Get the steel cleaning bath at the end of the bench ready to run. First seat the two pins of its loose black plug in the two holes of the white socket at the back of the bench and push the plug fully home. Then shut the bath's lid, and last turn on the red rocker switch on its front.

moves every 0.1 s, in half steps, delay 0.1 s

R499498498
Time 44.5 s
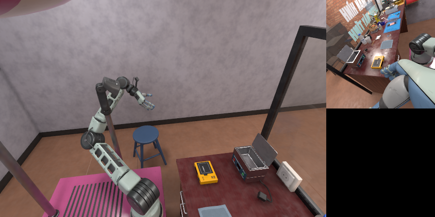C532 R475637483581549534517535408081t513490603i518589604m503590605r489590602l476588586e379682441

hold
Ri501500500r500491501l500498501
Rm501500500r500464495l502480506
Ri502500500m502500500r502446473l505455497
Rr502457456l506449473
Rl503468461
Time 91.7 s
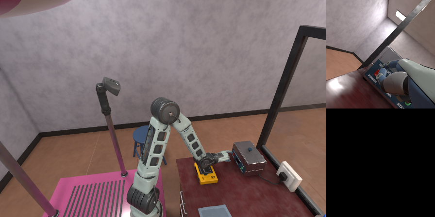C532 R591723430557581517577441523000t528566580i525592602m505534554r491531550l481532546e495609411

R450504504500522500500e457498522
R456504503500522500500
R473502501500514500500
hold
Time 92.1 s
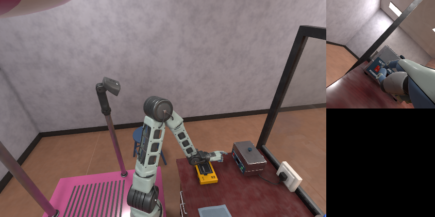C532 R582724431558581509580441512000t528566580i525592602m505534554r491531550l481532546e487609415

R497498499
hold
R501498502
R521504505
R543506509
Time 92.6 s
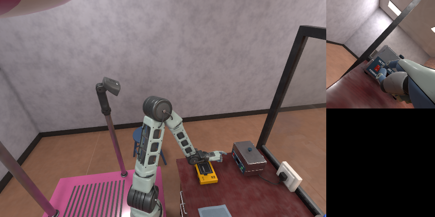C532 R584725431558581509580441512000t528566580i525592602m505534554r491531550l481532546e488610416

R572498512
R583488511
R525484500
R455488492
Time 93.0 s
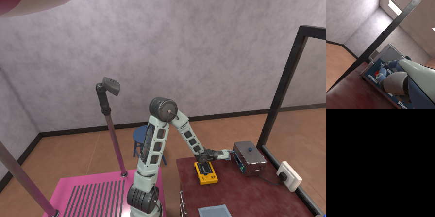C532 R596723433559581509580441512000t528566579i525591602m505534554r491531550l481532546e494612418

R433484492
R444476493
R461476495
R478480498
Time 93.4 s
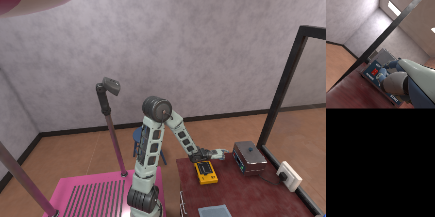C532 R584719432559581509580441511000t528566579i525592602m505534554r491531550l481532546e486607410

R490488498
hold
hold
R505490504499504494500
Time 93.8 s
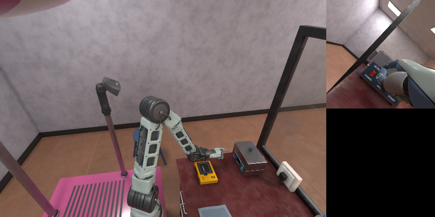C532 R583718432558581509580441512000t528566579i525592602m505534554r491531550l481532546e484606408

R510480511495508487500e489508526
R518470518492512481500e485514540
R523462522491516475500
R524458524491518471500
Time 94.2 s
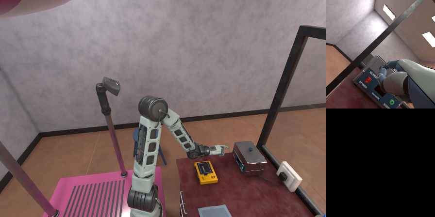C532 R587712435569572500572431508000t528566579i525592602m505534554r491531550l481532546e482608416

R526456527490520469500
R526458525491518471500
R525462523491516473500
R519472515494514480500
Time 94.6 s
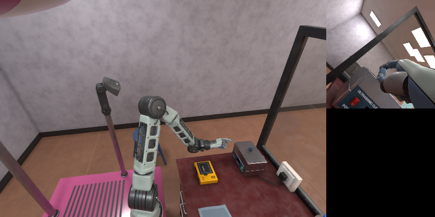C532 R594703440582556485557418505000t528566579i525592602m505534554r491531550l481532546e480614427

R511480512497510486500
R505488504498504492500
hold
R499498498
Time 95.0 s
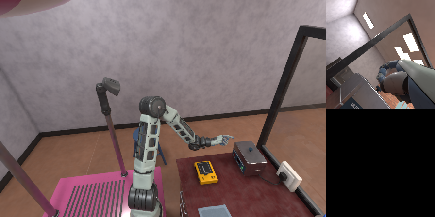C532 R596700441585550480551414504000t528566579i525592602m505534554r491531550l481532546e480617431

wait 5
R501496497
hold
R499498498
hold
R497498499t500498502i499500500
Rt499487513i498500501m500498509r500499503l501499501
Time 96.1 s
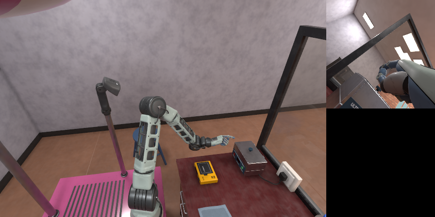C532 R596700441585550481551414504000t528566580i525592602m505534554r491531550l481532546e480617431

Rt494460526i495497502m499508534r500500524l501496512
Rt490441523i494496502m499535548r499518546l500505533
Rt489445512m498555539r498548548l496534543
Rt490461501i498499501m499547518r498553529l494560526
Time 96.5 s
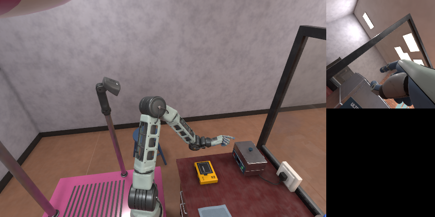C532 R596700441585550481551414504036t521521606i519589604m503551597r491536586l480529570e480617431

Rt493478497l496548508
Rt496488497m500510499r500514499l497526494
Rr500511498l499508496
hold
